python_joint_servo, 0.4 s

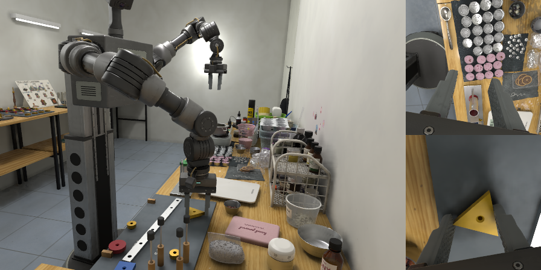R joints 85 32 -120 81 -57 0 32, 552 -311 27, 0 0 -100, -95 -32 0, 49. L joints 146 49 -131 129 -72 29 -118, 399 351 370, 0 0 -100, 98 -18 0, 40. Torso joints 758. Base. Camera 803 -1037 461, -31 92 -24, 95 32 4
right.servo_j([1.485, 0.564, -2.099, 1.420, -0.990, 0.008, 0.551])
right.gripper.move(0.049)
left.servo_j([2.547, 0.853, -2.288, 2.253, -1.263, 0.509, -2.067])
left.gripper.move(0.040)
torso.move(0.758)
base.move(0.000, 0.000, 0.000)

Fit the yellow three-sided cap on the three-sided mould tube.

right.servo_j([1.530, 0.583, -2.083, 1.471, -1.033, 0.015, 0.573])
right.gripper.move(0.039)
left.servo_j([2.548, 0.855, -2.288, 2.255, -1.263, 0.509, -2.066])
